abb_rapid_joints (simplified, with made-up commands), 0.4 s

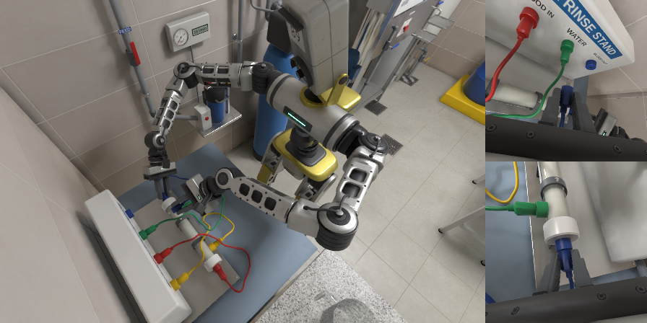R joints 82 54 -103 86 -61 33 -87, 553 -201 66, 37 58 -72, 89 0 46, 19. L joints 99 19 -103 98 -130 50 112, 554 -55 201, 66 -40 -63, 0 -85 53, 19. Torso joints 454. Base. Camera 634 301 911, -40 -41 -82, -75 65 4
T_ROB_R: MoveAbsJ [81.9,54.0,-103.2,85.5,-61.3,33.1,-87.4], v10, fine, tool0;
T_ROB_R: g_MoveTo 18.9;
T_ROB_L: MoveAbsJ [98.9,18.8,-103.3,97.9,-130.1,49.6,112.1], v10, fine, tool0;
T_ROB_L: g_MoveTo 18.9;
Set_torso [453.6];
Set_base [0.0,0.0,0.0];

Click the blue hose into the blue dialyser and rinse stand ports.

T_ROB_R: MoveAbsJ [81.9,53.8,-103.2,85.3,-61.4,32.9,-87.0], v10, fine, tool0;
T_ROB_R: g_MoveTo 32.9;
T_ROB_L: MoveAbsJ [98.8,18.8,-103.3,97.8,-130.1,49.5,112.0], v10, fine, tool0;
T_ROB_L: g_MoveTo 0.0;
Set_base [0.0,-0.3,-0.1];
